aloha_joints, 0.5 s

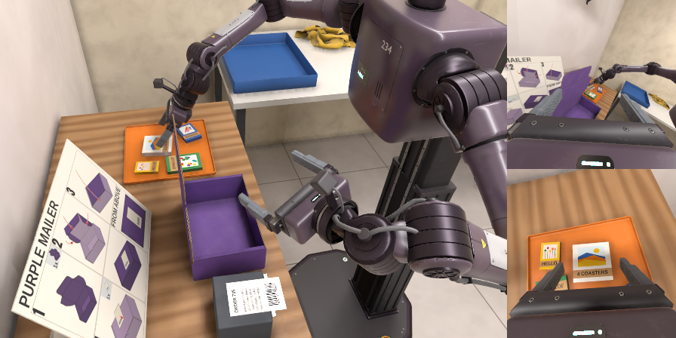R joints 71 60 -92 90 -40 -27 -64, 614 -336 64, 55 -7 -83, -13 -99 0, 106. L joints -10 54 37 116 -71 38 -112, 441 261 366, 40 -90 -17, -86 -43 27, 110. Torso joints 814. Base. Camera 606 730 816, -20 -73 -65, -97 24 3
[-0.166, 0.944, 0.648, 2.025, -1.231, 0.661, -1.954, 1.00, 1.233, 1.043, -1.608, 1.566, -0.705, -0.477, -1.110, 0.96, 0.814, 0.000, 0.000, 0.000]

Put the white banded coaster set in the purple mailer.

[-0.167, 0.943, 0.649, 2.026, -1.232, 0.661, -1.954, 1.00, 1.168, 0.971, -1.638, 1.441, -0.576, -0.457, -1.175, 0.96, 0.814, 0.000, 0.000, 0.000]
